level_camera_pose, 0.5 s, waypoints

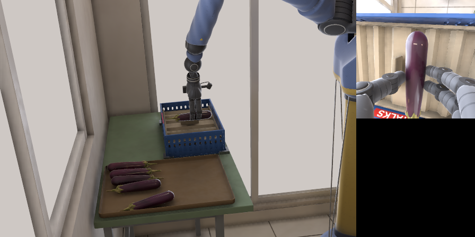R 24 770 1911, -2 98 21, 10 21 -97, 33, tips 0 -29 176, 15 26 178, -15 26 178. Base. Camera 1765, -3 38 92, 100 7 0
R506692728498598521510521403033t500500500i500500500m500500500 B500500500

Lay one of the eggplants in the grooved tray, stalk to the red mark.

R507702728499598521507521403018t500507498i500493498m500495499
